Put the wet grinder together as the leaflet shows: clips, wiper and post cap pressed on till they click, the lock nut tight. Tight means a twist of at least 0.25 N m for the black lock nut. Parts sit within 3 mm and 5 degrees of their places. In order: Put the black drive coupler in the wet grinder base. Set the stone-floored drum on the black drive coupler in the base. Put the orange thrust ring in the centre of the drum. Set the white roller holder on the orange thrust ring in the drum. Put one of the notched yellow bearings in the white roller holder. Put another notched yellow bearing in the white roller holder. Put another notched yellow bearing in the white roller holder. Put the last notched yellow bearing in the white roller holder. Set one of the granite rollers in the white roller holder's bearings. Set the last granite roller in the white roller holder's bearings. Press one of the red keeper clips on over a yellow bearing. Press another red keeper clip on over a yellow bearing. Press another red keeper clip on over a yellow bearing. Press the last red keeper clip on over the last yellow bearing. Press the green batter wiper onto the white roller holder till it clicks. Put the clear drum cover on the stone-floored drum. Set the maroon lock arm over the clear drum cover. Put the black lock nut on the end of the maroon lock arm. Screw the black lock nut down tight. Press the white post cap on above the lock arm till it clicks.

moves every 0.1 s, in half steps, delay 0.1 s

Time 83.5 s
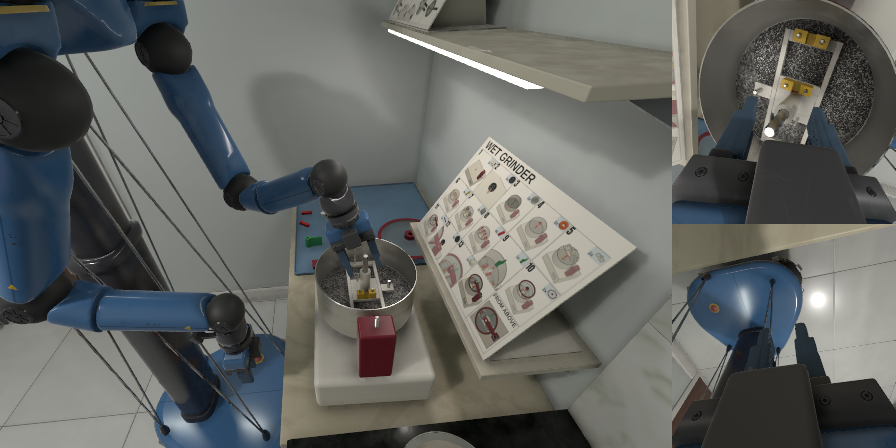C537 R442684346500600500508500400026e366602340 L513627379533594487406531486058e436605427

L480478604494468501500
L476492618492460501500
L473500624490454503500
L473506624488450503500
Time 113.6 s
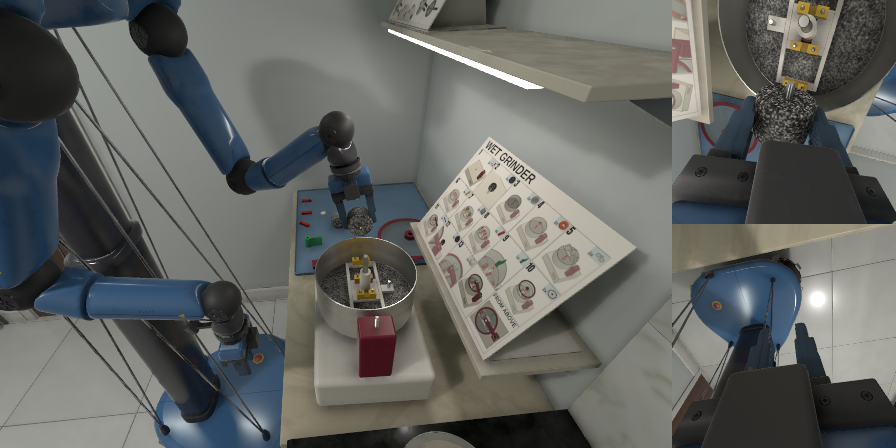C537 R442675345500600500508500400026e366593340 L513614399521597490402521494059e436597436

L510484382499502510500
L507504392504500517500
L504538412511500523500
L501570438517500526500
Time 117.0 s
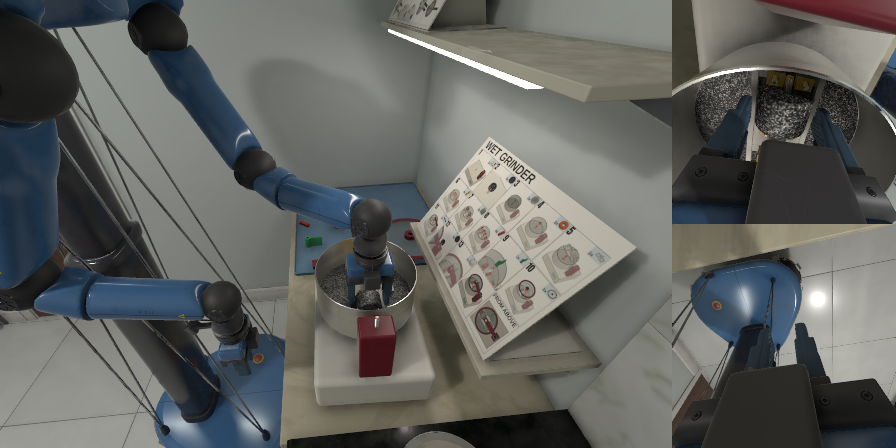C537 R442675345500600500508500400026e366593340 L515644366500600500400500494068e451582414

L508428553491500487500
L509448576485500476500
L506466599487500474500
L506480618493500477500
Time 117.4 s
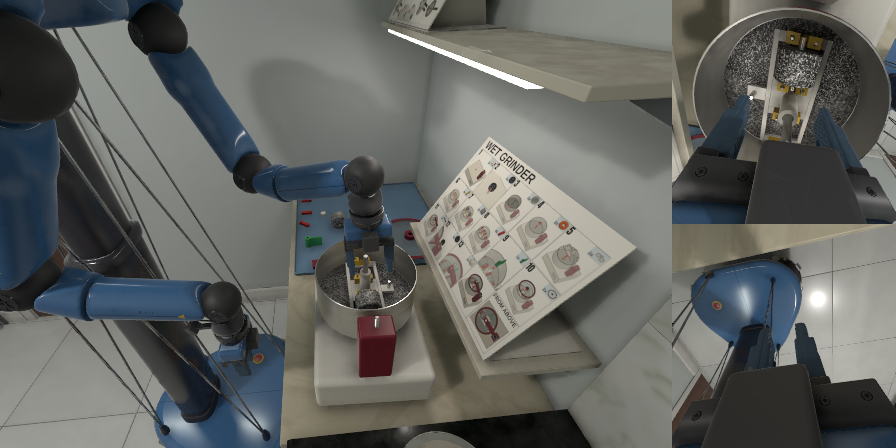C537 R442675345500600500508500400026e366593340 L516628374507600495400507494073e446589423

L505490625498500486500
L501496627503498492500
L497506627506498497500
L493520628508498499500
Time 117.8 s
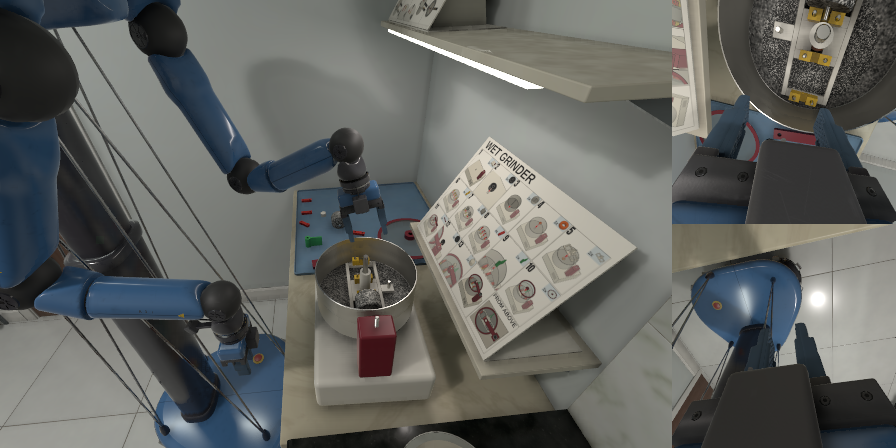C537 R442675346500600500508500400026e366593340 L517623404522597490403522493073e436598437

L489536624508498499500
L486548619508498499500
L484556617508498499500
L483560613508498499500
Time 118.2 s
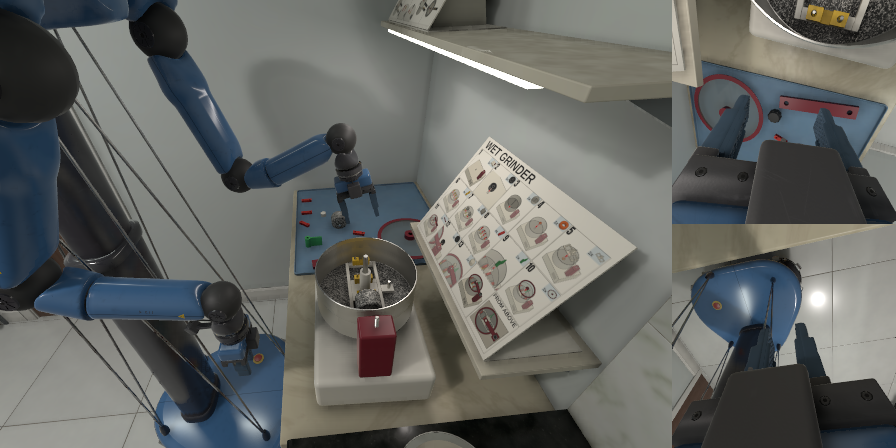C537 R442675345500600500508500400026e366593340 L515630431523597495403523493073e428602446

L479562610508498499500
L477562610508498499500
L473562610507498507500
L471562611506498517500
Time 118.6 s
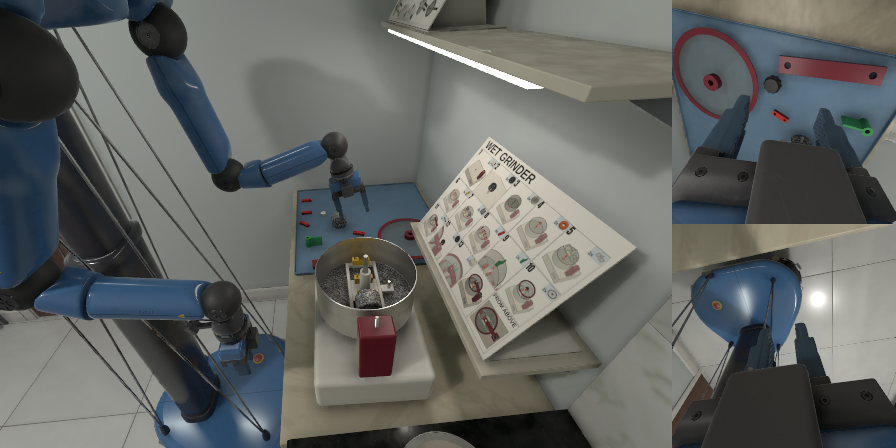C537 R442675345500600500508500400026e366593340 L511644456524597500403524493073e419604451

L471562611503498525500
L471562609499500528500
L469560605497500524500
L468556599498498516500
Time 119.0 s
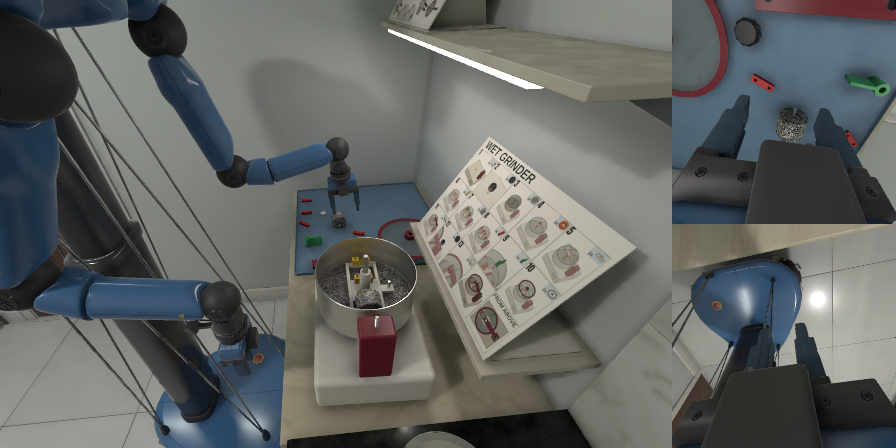C537 R442675345500600500508500400026e366593340 L504658480507600502401507493073e423603457

L472546581
L479536560500500502500
L486522535
hold
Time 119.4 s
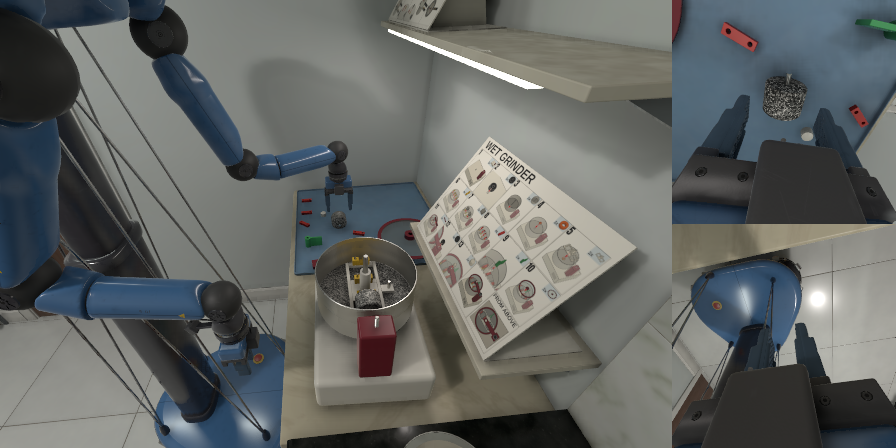C537 R442675346500600500508500400026e366593340 L498668499500600500400500492073e427601463

hold
hold
L502520502
L502540504502498500500
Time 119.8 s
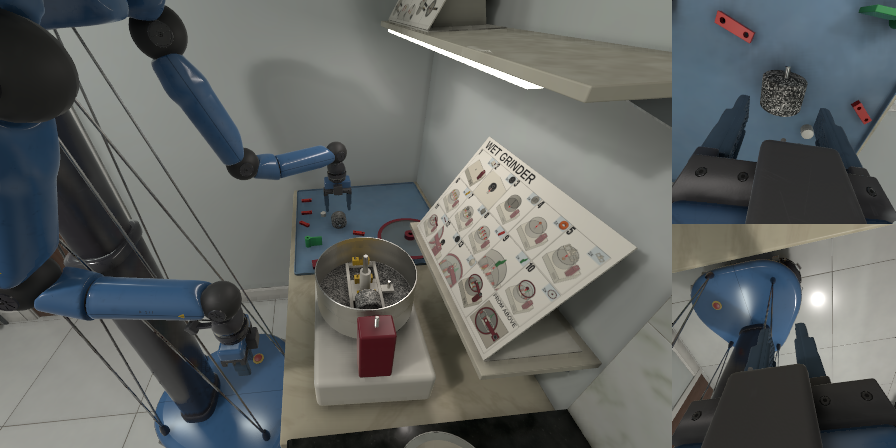C537 R442675345500600500508500400026e366593340 L498669500500600500400500492073e427601464

L500548502
L500550500
L500544500500500498500
L500532500
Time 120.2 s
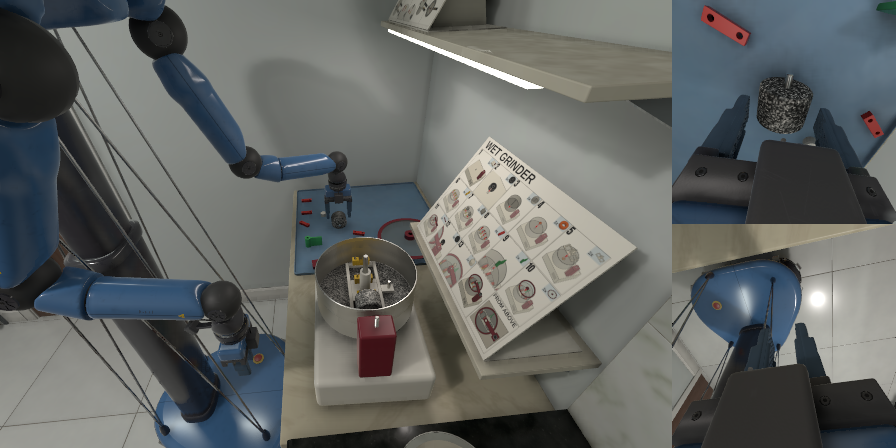C537 R442675346500600500508500400026e366593340 L498678501499600501400499492073e430600465

L500516500
L500504500
hold
hold
L500500500500500500460
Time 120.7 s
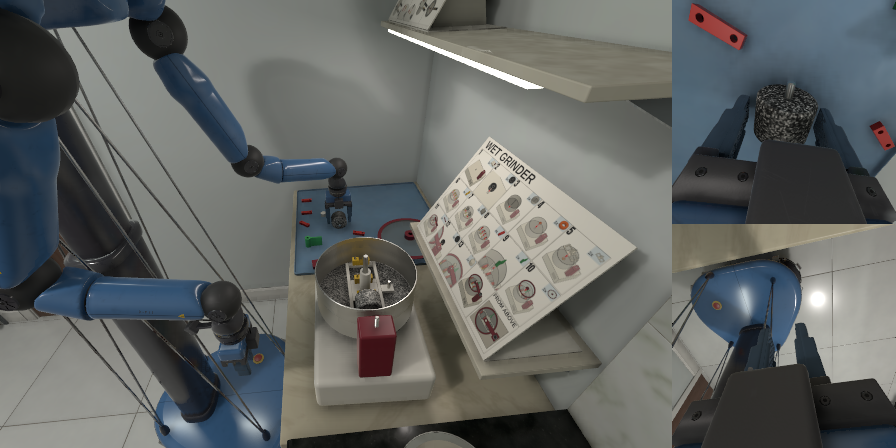C537 R442675345500600500508500400026e366593340 L498684501500600501400500492073e431599465

L500500500500500500460
L500500500500500500460
hold
L500498500500500500460
L500498500500500500460
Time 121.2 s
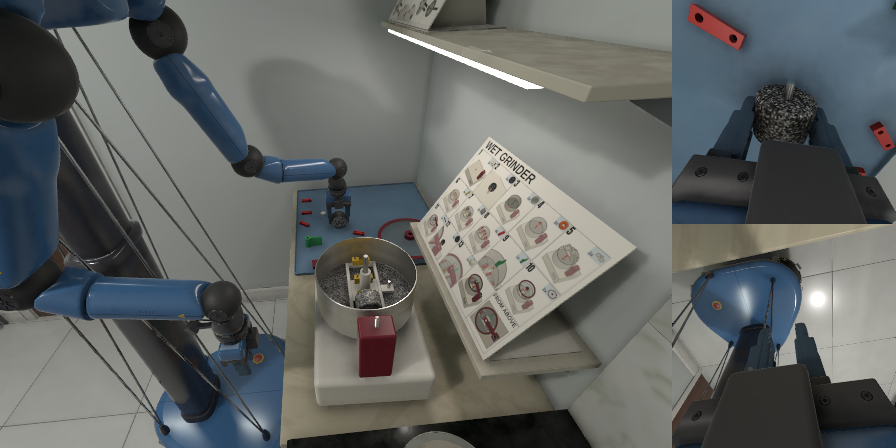C537 R442675345500600500508500400026e366593340 L498684501500600501400500492059e431599465

L500498500500500500490
L500498500500500500490
L501486494500500500490
L502464484
L506442464500500498500
L509426441502500496500
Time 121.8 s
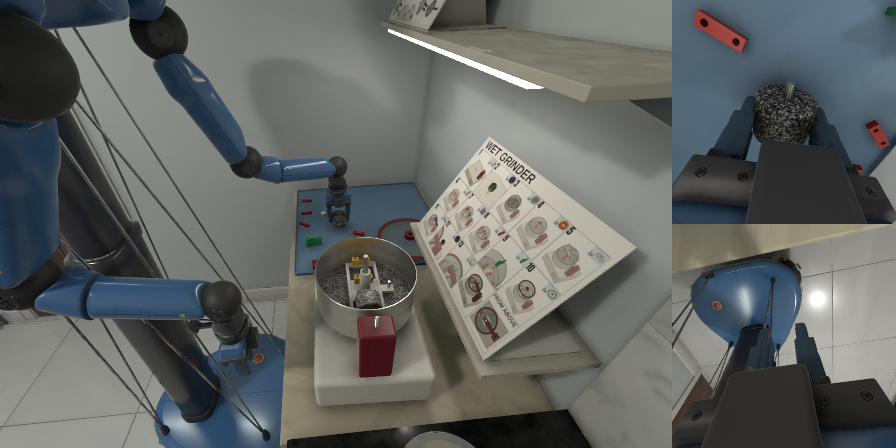C537 R443675346500600500508500400026e366593340 L498681499500600501400500492059e429600464

L511422421503500488500
L513424409505502478500
L514426401505502474500
L516426399501500474500
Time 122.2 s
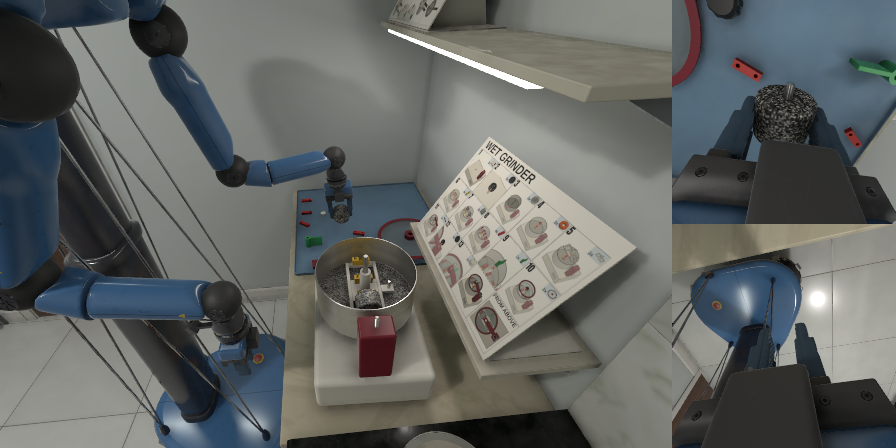C537 R442675345500600500508500400026e366593340 L501664483510599504401510492059e419604456

L516428399498502480500
L518428399495502489500
L520426400492502497500
L520424398492502499500
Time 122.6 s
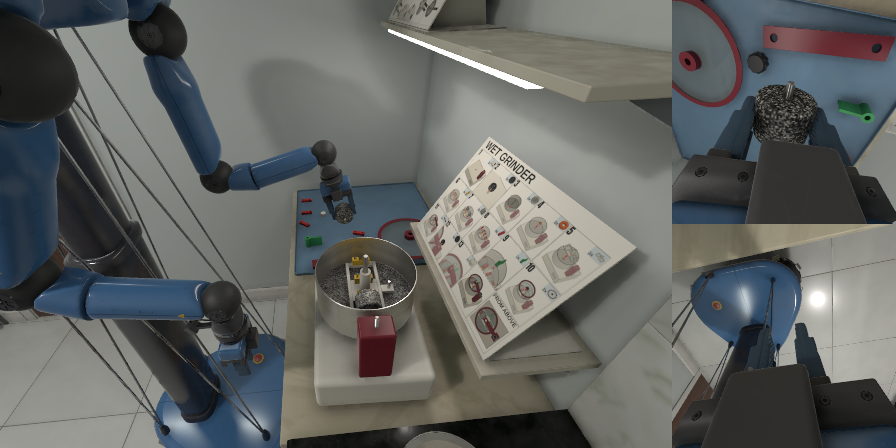C537 R442675345500600500508500400026e366593340 L504648460524597504403525493059e411605451

L520426398492502501500
L520426398492502501500
L518426397494502501500
L516430395494502501500
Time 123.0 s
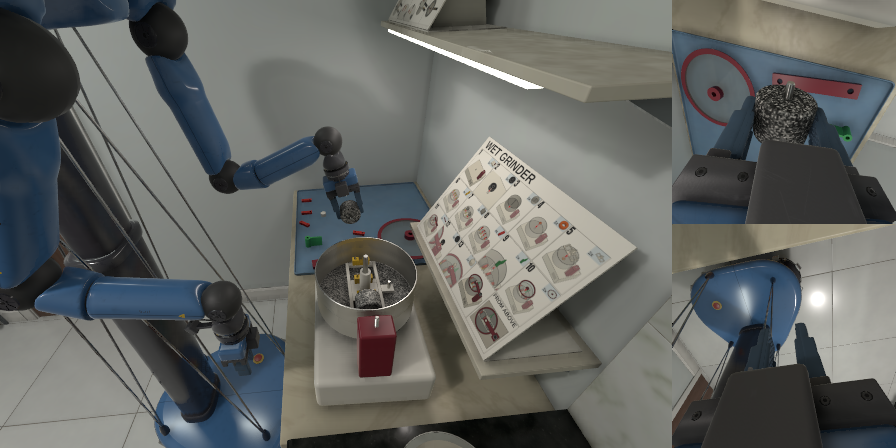C537 R443675345500600500508500400026e366593340 L508632438524597498403524493059e420604448

L517444389494502501500
L518464381494502501500
L514490385494502501500
L510518398494502501500
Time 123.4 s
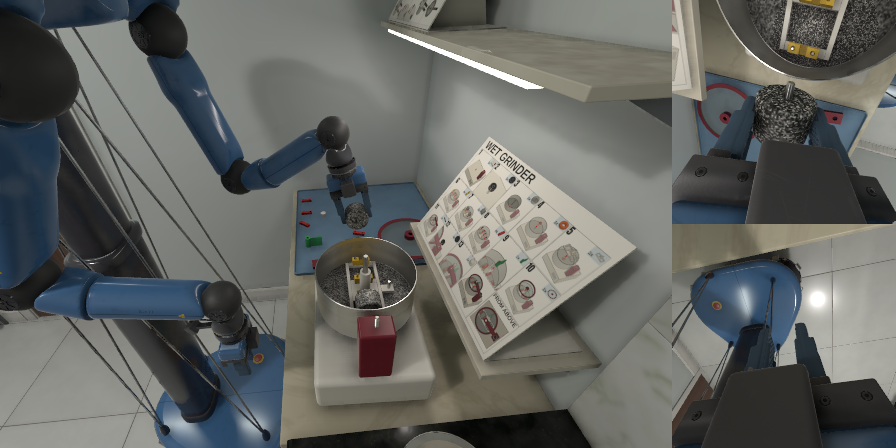C537 R442675346500600500508500400026e366593340 L511621417523597495403523493059e431600440

L507546424499500510500
L503568454507500523500
L503574476511500527500
L503564490511500525500
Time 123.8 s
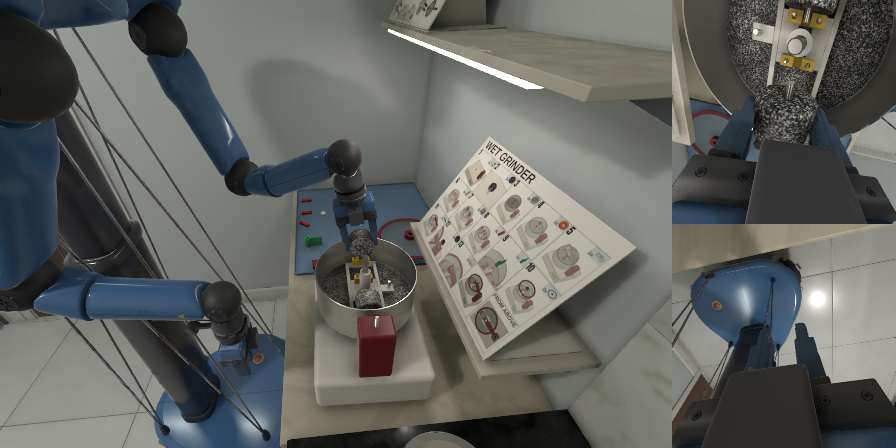C537 R442675345500600500508500400026e366593340 L513630396514599495401513494059e437597433

L500542498508500517500
L498516500503500506500
L498500500
hold
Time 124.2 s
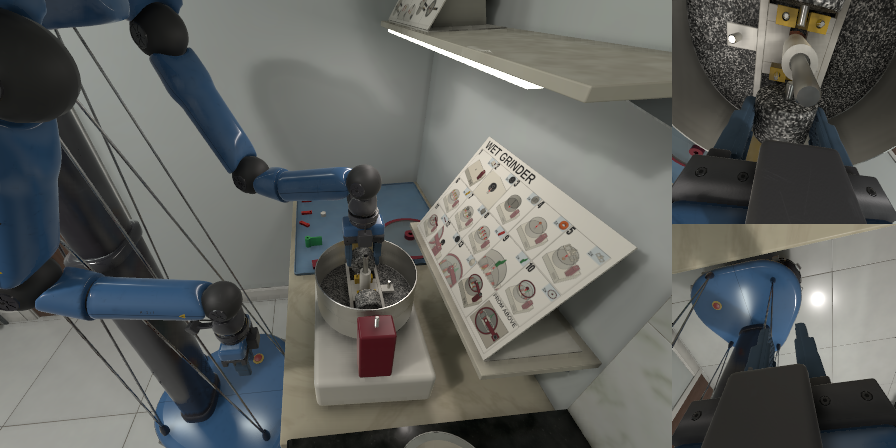C537 R443675345500600500508500400026e366593340 L514641395500600501400500494059e443593430

hold
L500508500
L500518500500502502500
L500518500
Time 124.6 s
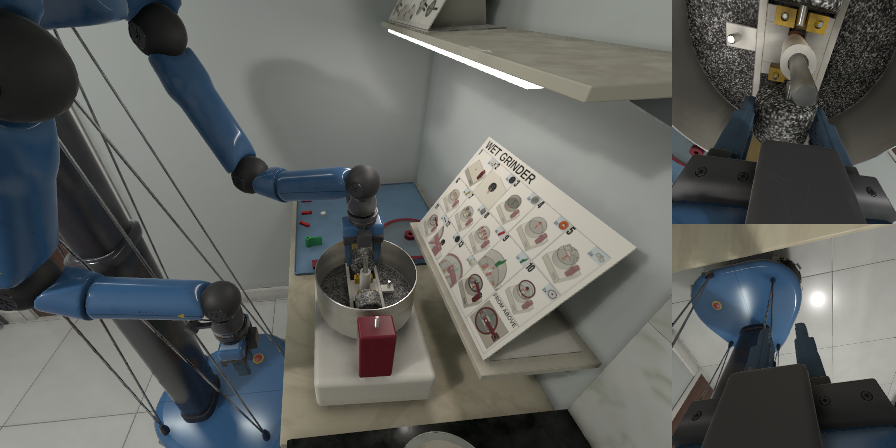C537 R442675345500600500508500400026e366593340 L513641395501600501400501494059e443593430

L500516500
L500520500
L498522500
L498512500
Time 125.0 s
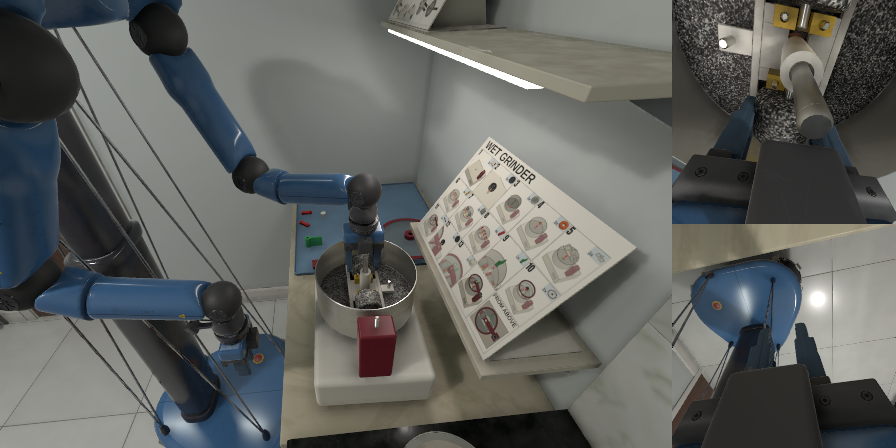C537 R443675345500600500508500400026e366593340 L513645395500600501400500495059e443593430

hold
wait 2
L500502500500500500510
L500502500500500500509
hold
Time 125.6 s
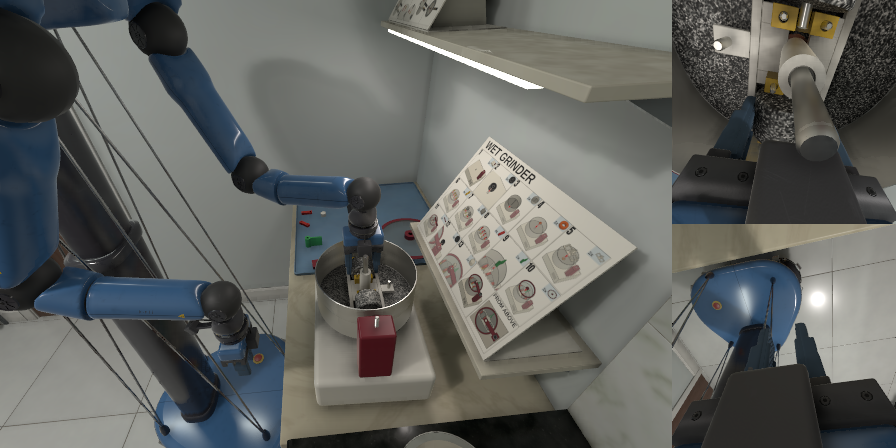C537 R442675345500600500508500400026e366593340 L513648395500600501400500495059e442593430

hold
hold
hold
hold
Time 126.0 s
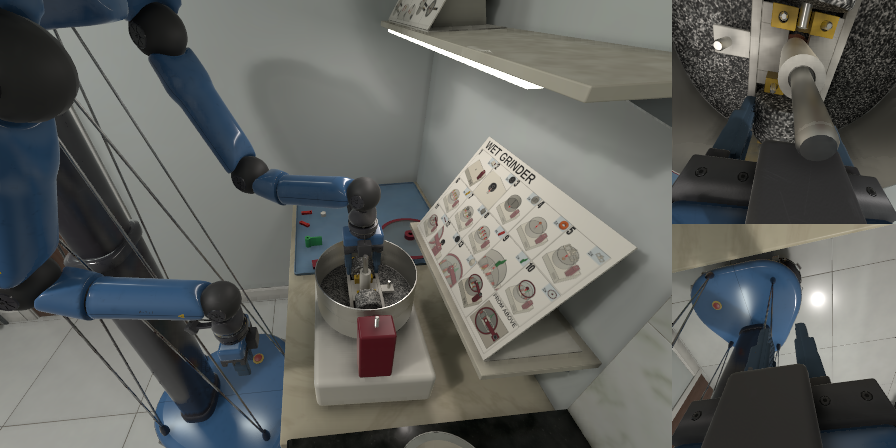C537 R442675345500600500508500400026e366593340 L513648395500600501400500495060e442594430

hold
hold
hold
L500474500
L502446502
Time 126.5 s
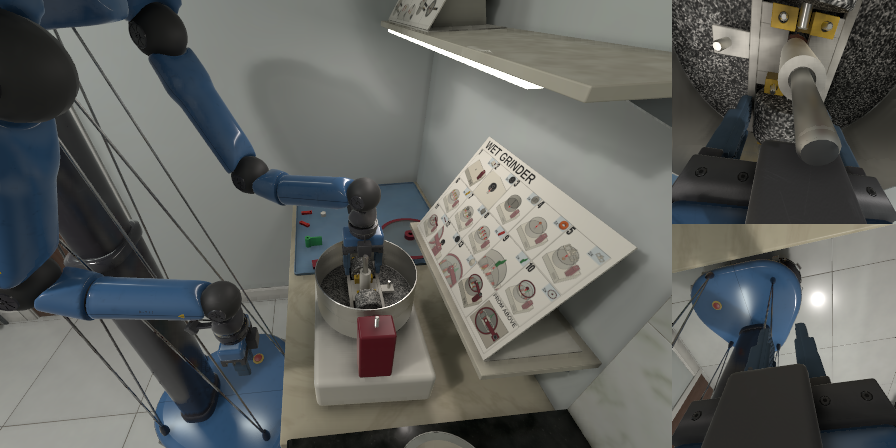C537 R442675345500600500508500400026e366593340 L513647395500600501400500495068e442594430

L505424509500498500500
L508416519500494500500
L519430541500488500500
L532456566502478500500
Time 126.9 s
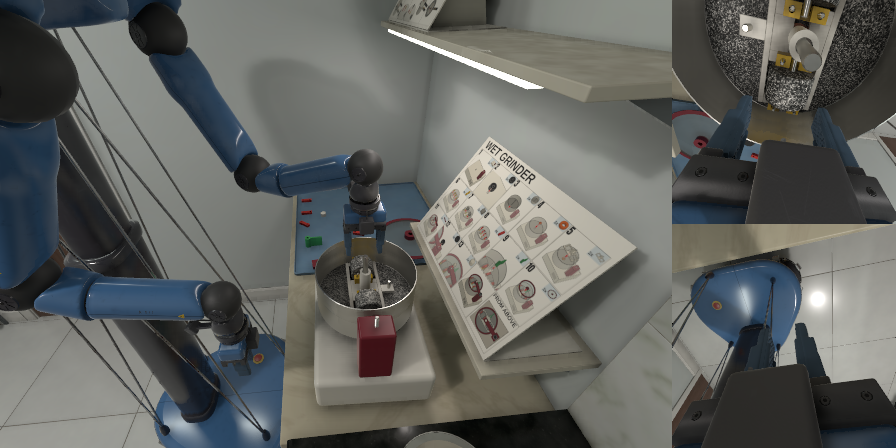C537 R442675345500600500508500400026e366593340 L515631398501600500400501492068e444593430

L540480591502464502500
L539498611502454502500
L532516619504446500500
L522528617504440500500
